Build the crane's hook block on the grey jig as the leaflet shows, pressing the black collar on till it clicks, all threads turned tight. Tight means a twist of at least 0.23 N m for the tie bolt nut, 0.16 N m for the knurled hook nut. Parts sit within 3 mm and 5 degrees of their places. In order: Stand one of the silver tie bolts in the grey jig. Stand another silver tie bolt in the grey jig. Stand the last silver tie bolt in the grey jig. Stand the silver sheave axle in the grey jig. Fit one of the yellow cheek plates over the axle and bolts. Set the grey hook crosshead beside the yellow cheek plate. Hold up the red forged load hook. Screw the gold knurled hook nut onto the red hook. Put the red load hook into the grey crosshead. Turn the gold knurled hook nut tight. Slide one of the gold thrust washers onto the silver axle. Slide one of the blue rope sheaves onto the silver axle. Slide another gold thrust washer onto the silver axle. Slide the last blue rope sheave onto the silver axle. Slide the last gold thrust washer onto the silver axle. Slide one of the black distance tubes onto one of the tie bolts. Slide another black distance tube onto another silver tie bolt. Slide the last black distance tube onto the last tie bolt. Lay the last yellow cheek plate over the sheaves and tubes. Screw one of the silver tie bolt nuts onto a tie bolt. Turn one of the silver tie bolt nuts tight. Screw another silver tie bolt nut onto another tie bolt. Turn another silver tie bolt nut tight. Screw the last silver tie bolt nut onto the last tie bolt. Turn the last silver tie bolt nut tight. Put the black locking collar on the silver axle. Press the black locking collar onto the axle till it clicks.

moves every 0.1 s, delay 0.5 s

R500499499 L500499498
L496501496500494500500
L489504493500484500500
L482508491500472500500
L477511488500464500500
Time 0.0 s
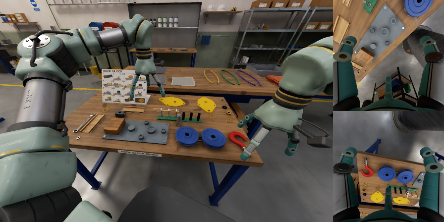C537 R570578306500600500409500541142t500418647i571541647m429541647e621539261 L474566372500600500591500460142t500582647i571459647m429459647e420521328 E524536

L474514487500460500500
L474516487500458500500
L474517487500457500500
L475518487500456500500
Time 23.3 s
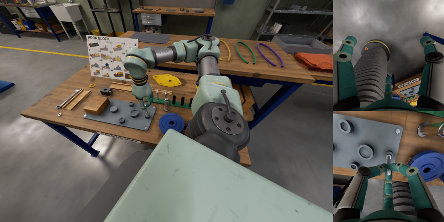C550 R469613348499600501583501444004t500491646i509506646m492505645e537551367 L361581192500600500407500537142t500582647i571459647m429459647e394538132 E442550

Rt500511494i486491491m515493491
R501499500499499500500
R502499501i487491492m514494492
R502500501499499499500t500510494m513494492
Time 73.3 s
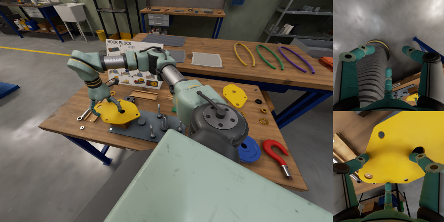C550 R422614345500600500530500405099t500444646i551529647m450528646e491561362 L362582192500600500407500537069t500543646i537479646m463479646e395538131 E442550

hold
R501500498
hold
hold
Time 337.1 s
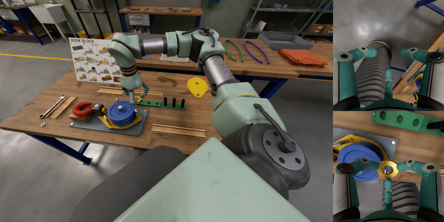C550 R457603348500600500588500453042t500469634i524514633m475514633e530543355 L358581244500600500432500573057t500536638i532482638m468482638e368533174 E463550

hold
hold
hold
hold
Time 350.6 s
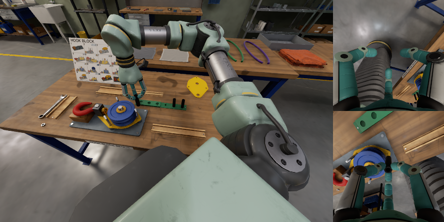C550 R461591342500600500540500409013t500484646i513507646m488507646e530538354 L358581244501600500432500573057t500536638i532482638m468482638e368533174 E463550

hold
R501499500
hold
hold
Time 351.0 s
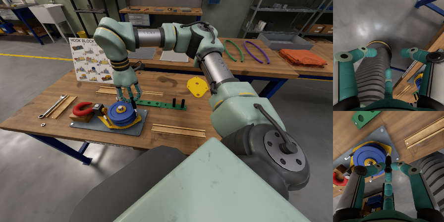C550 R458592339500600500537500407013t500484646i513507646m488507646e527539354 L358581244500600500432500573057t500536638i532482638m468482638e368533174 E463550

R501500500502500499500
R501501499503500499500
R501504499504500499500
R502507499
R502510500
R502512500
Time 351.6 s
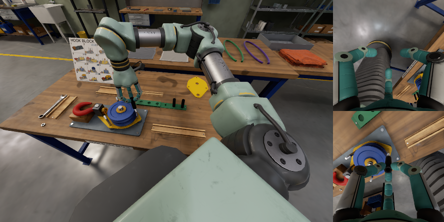C550 R458592339500600500537500407013t500484646i513507646m488507646e527539354 L358581244501600500432500573057t500536638i532482638m468482638e368533174 E463550

R502509500
hold
hold
hold
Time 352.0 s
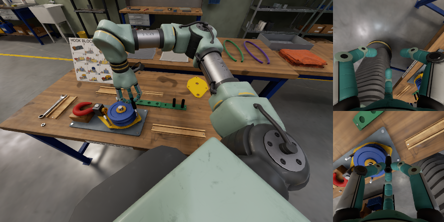C550 R458593339501600503537503407013t500484646i513507646m488507646e526539354 L358581244501600500432500573057t500536638i532482638m468482638e368533174 E463550

hold
hold
Rt500513494i487490492m513491493
R502499500
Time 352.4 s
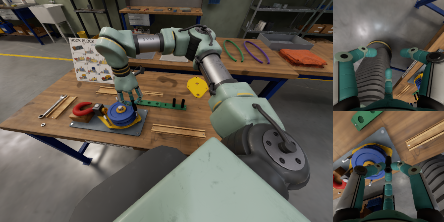C550 R458596339501600503537503407013t500484646i513507646m488507646e526541354 L358581244501600500432500573057t500536638i532482638m468482638e368533174 E463550

hold
R502499500
hold
hold
R502512500
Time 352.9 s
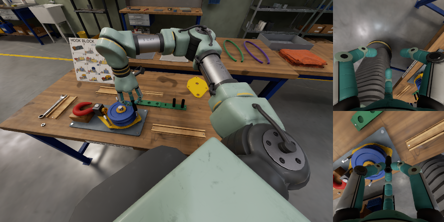C550 R458597339501600503537503407014t500484646i513507646m488507646e526541354 L358581244501600500432500573057t500536638i532482638m468482638e368533174 E463550

R502525500
R502538500
R501542500
R501537500
R501528499
R501516499501500500500
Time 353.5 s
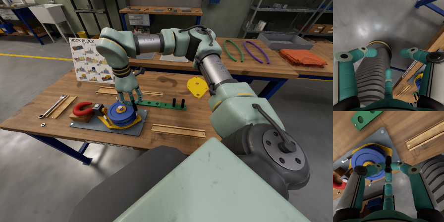C550 R458597339501600503537503407014t500484646i513507646m488507646e526542354 L358581244501600500432500573057t500536638i532482638m468482638e368533174 E463550

hold
hold
hold
hold
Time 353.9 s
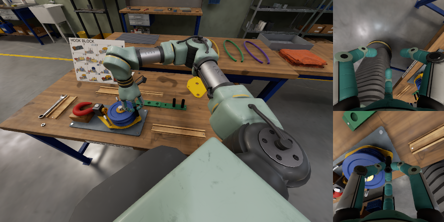C550 R459609339501600503537503407014t500484646i513507646m488507646e526550355 L358581244501600500432500573057t500536638i532482638m468482638e368533174 E463550

hold
Rt500506497i493496496m507495496
R501498500t500499500i499500500m501500500
R501497500t500498500i501501500m499501500
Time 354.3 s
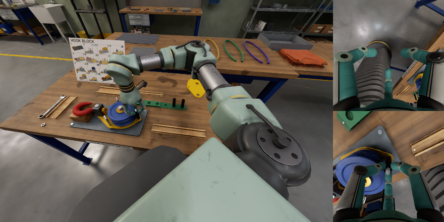C550 R458614339501600504537503407013t500484646i513507646m488507646e526552355 L358581244500600500432500573057t500536638i532482638m468482638e368533174 E463550

R501495500t500497500i502501500m498501500
R501490500t500496500i503501500m497501500
R501483500t500500501i500499500m500499500
R503474500t500492500i506504500m493504500
R507469502499501500500t500494500i506504500m493504500
R519468509499503500500
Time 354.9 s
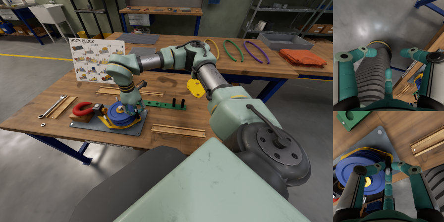C550 R458614339501600504537503407016t500483646i514508646m487508647e526552355 L358581244500600500432500573057t500536638i532482638m468482638e368533174 E463550

R533473518499505500500t500498500
R548483527499507501500
R558494533499508501500i501501500m499501500
R563504536499509501500
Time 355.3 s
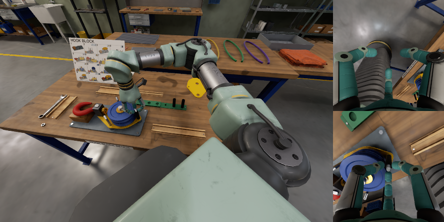C550 R459610339501600504537503407022t500480647i517509646m484509647e526550355 L358581244501600500432500573057t500536638i532482638m468482638e368533174 E463550

R564511537499509500500
R564516537499509500500
R563520536499508500500
R562523536499508500500
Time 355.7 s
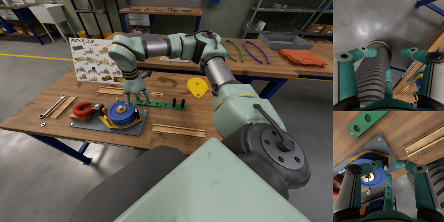C550 R466601344501600503533503406034t500474646i522512646m478512647e535544355 L358581244501600500432500573057t500536638i532482638m468482638e368533175 E463550

R560524534499508500500
R552523529499508500500
R542519523499506500500
R526512514500504500500
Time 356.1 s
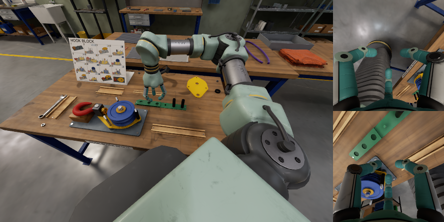C550 R485603355500600502524502403036t500474646i522513646m477513647e555547354 L358581244500600500432500573057t500536638i532482638m468482638e367533174 E463550

hold
hold
hold
R501499499
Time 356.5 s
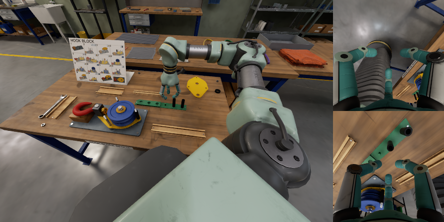C550 R503611366500600500515500401036t500474646i522513646m477513647e572551350 L358581244500600500432500573057t500536638i532482638m468482638e367533174 E463550

hold
R500504499
R499513499
R498520499
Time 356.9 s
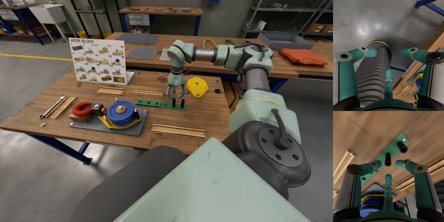C550 R510614370500600500512500401036t500474646i522513646m477513647e577553348 L358581244500600500432500573057t500536638i532482638m468482638e367533174 E463550

R499522499
R500517499
hold
hold
hold
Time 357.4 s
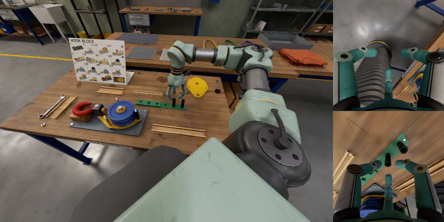C550 R510616370500600500512500401036t500474646i522513646m477513647e577554348 L358581244500600500432500573057t500536638i532482638m468482638e367533174 E463550

Rt500504500i496498500m505497500
hold
Rt500504500i496498500
Rt500504500i496498500m505497500
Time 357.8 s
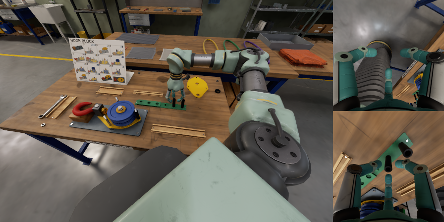C550 R509622370500600500512500401036t500474646i522513646m477513647e576556348 L358581244500600500432500573057t500536638i532482638m468482638e367533174 E463550

Rt500504500i496498500m505497500
Rt500504500i496498500m505497500
Rt500504500i496498500m505497499
Rt500504500i496498500m505497499
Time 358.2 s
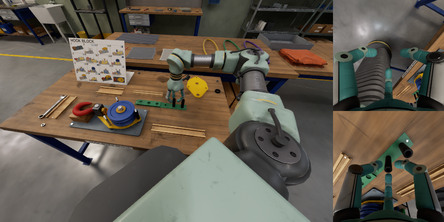C550 R509622370500600500512500401030t500477646i520512646m480511647e576556348 L358581244500600500432500573057t500536638i532482638m468482638e367533174 E463550

Rt500499500i496497500m501500500
Rt500503499i496497498m505497498
Rt500508496i491494494m511494494
Rt500510495i490494493m513493492
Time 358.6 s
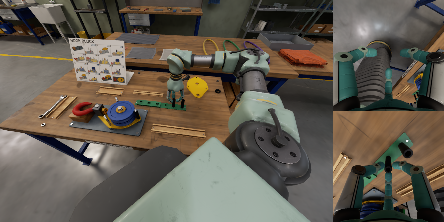C550 R509622370500600500512500401019t500482646i516509646m486508647e576556348 L358581244500600500432500573057t500536638i532482638m468482638e367533174 E463550

Rm511493493
Rt500509496
Rm510493494
hold
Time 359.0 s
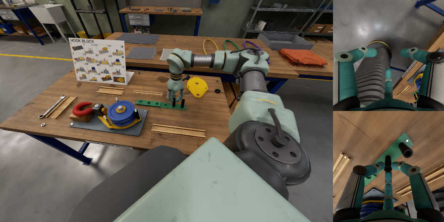C550 R509622370500600500512500401015t500483647i513508647m487507647e576556348 L358581244500600500432500573057t500536638i532482638m468482638e367533174 E463550

hold
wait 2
R500498499
hold
R499498499
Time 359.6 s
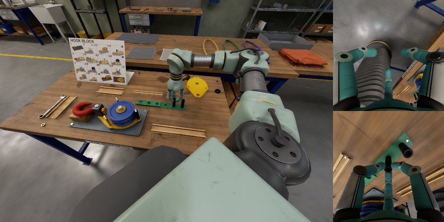C550 R509622370500600500512500401014t500484646i513507646m489507646e576556348 L358581244500600500432500573057t500536638i532482638m468482638e367533174 E463550

hold
R500499499
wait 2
R501494499
R501488499
R501477499i490495495m509492494
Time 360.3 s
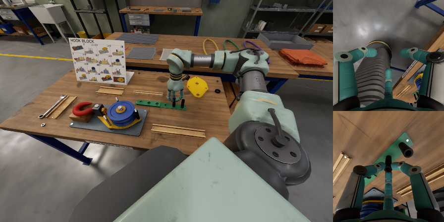C550 R509622370500600500512500401014t500484646i513507646m489507646e576556348 L358581244500600500432500573057t500536638i532482638m468482638e367533174 E463550

R500470499500501501500
R495467499500505501500
R488468498500510500500t500510495i489493494m512492493
R474468496500519500500t500512494i488492493m513491492
R461468494500527500500t500513494i487491493m515490491
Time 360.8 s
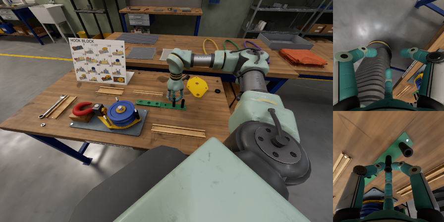C550 R509621370500600500512500401014t500484646i513507646m489507646e576556348 L358581244500600500432500573057t500536638i532482638m468482638e367533174 E463550

R448468493500534500500
R439469492500538500500
R434471491500540500500i487491492
R432474491500541500500
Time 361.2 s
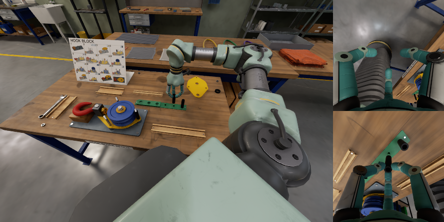C550 R508612370499600500508500400014t500484646i513508646m488506646e575553348 L358581244500600500432500573057t500536638i532482638m468482638e367533174 E463550

R431477490500541500500
R430480490500542500500
R429482490500542500500
R429484490500542501500
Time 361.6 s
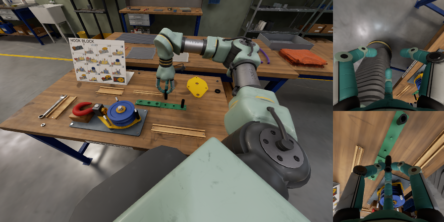C550 R494603368500600500476500403013t500484646i513507646m488506646e563549352 L358581244500600500432500573057t500536638i532482638m468482638e367533174 E463550

R429486491500541501500
R429488491500541501500
R431492491500540500500
R435495491500538500500
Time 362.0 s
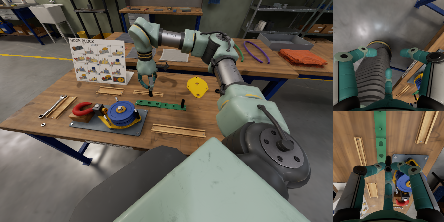C550 R472596366500600500437500423013t500484646i513507646m488506646e541546355 L358581244500600500432500573057t500536638i532482638m468482638e368533174 E463550

R446500492500532500500
R459502494501525501500
R476502496501515501500
R489501498
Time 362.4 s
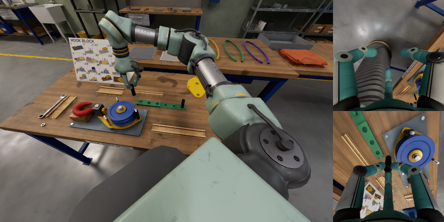C550 R450591363500600500409500458013t500484646i513507646m488506646e519545353 L358581243500600500432500573057t500536638i532482638m468482638e368533174 E463550

hold
hold
hold
hold
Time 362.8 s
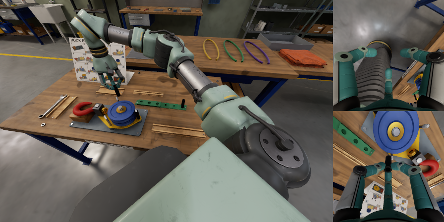C550 R431591361501600499400501494013t500484646i513507646m488506646e499545346 L358581243501600500432500573057t500536638i532482638m468482638e368533174 E463550

hold
hold
R503498500
hold
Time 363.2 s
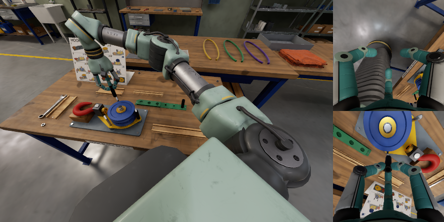C550 R428592360500600500400500501013t500484646i513507646m488506646e496545344 L358581244500600500432500573057t500536638i532482638m468482638e368533174 E463550

hold
hold
R502499499
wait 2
R502499500499500499500
R502500501
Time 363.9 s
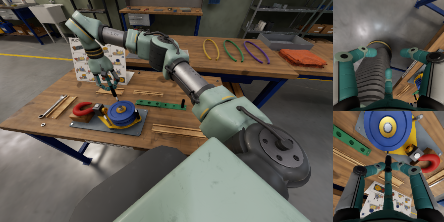C550 R428592360500600500400500501013t500484646i513507646m488506646e496545344 L358581244501600500432500573057t500536638i532482638m468482638e368533174 E463550

R501501502499500498500
R501502502499500498500
R501504501
R501507500t500514493i488490492m514491491
R502510500
R502511500
hold
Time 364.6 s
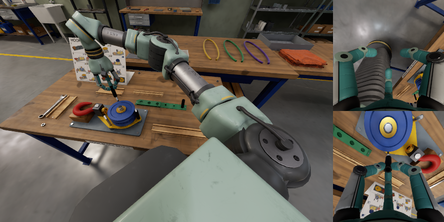C550 R428592361501600499400501501013t500484646i513507646m488506646e495545344 L358581244500600500432500573057t500536638i532482638m468482638e368533174 E463550

hold
R502500499
hold
hold
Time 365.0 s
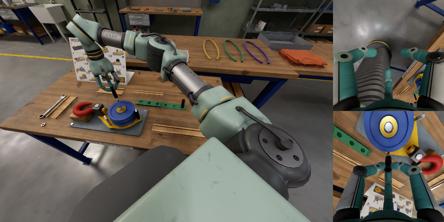C550 R428594361503600499400503500013t500484646i513507646m489506646e494546343 L358581244501600500432500573057t500536638i532482638m468482638e368533174 E463550

hold
R502512499
R502525499
R502538499
R501541500
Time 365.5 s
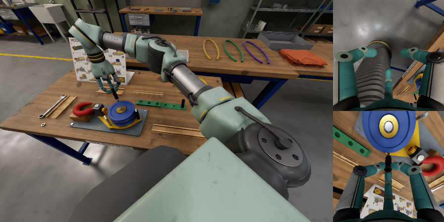C550 R428597361503600499400503501013t500484646i513507646m489506646e494548344 L358581244501600500432500573057t500536638i532482638m468482638e368533174 E463550

R501536500i487491492
R501528499m513490491
R502516499
hold
hold
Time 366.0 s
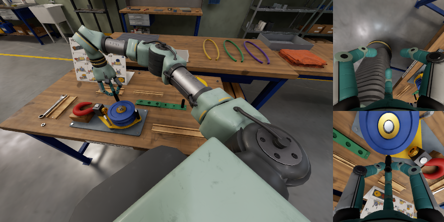C550 R428603361503600499400503501013t500484646i513507646m489506646e495552344 L358581244500600500432500573057t500536638i532482638m468482638e368533174 E463550

hold
hold
Rt500507497i494495497m507495497
R502497500t500501500i499500500m501500500
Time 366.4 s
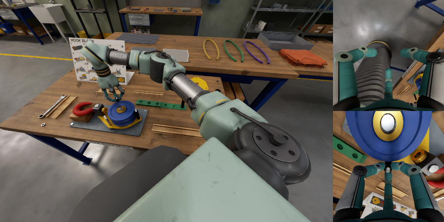C550 R428613361503600499400503501013t500484646i513507646m489506646e495559344 L358581244501600500432500573057t500536638i532482638m468482638e368533174 E463550

Rt500498500i501501500m499501500
R502494500t500497499i502501499m498501499
R502488499t500497499i503501499m497501499
R502481499t500501500i500499500m500499500
R503474499500499500500t500494500i506504500m492505500
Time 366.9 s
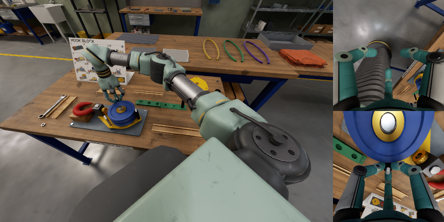C550 R428614361503600499400503500014t500483646i513507646m488506646e495559344 L358581244501600500432500573057t500536638i532482638m468482638e368533174 E463550

R507471500500496500500i506504501
R519472500500488500500t500495500m493505500
R534476502500480500500
R552482503500470501500i502501500
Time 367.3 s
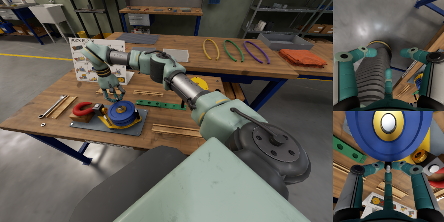C550 R428612361503600499400503501020t500480646i516508646m486508646e495558344 L358581244501600500432500573057t500536638i532482638m468482638e368533174 E463550

R566488504500463501500i501501500
R574495504500458501500
R578500504500456500500
R578504504500456500500
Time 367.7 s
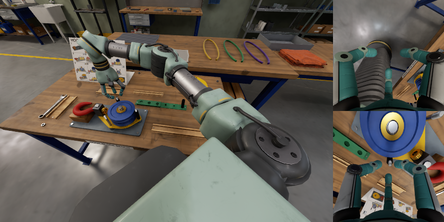C550 R430604361503600499400503494033t500475646i521512646m479512646e497553345 L358581244501600500432500573057t500536638i532482638m468482638e368533174 E463550

R578507505499456500500
R578509505499456500500
R578511505499456500500
R578512505500455500500
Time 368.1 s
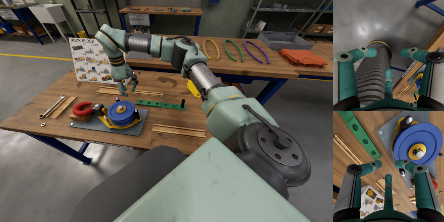C550 R449600363502600501410502457035t500474646i522513647m478513646e515550352 L358581244501600500432500573057t500536638i532482638m468482638e368533174 E463550

R578514504500455500500
R577515504499455500500
R576516504499456500500
R574517505499457500500
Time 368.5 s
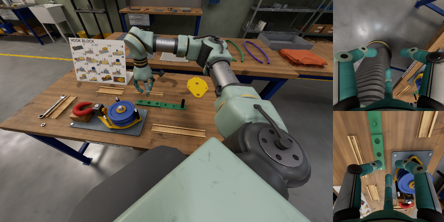C550 R473603365501600501440501420035t500474646i522513647m478513646e540549356 L358581243501600500432500573057t500536638i532482638m468482638e368533174 E463550

R570517504500459500500
R559515503500465500500
R546512502500472500500
R528507501500483500500
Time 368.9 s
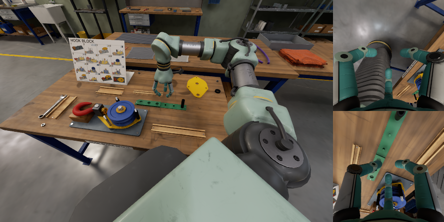C550 R497607367500600501484501401035t500474646i522513647m478513646e563550352 L358581244500600500432500573057t500536638i532482638m468482638e367533174 E463550

R514504500
hold
hold
hold
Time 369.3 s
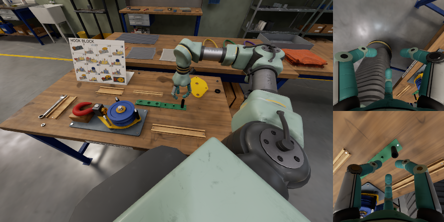C550 R518613368500600500527501404035t500474646i522513647m478513646e583552344 L358581244500600500432500573057t500536638i532482638m468482638e367533174 E463550

hold
hold
hold
hold
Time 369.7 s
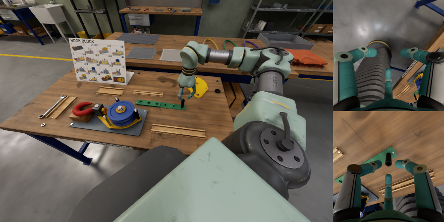C550 R523615369500600500537500407035t500474646i522513647m478513646e588553341 L358581244500600500432500573057t500536638i532482638m468482638e367533175 E463550

hold
R499508499
R499516498
R499521498
R500520498
R500513499
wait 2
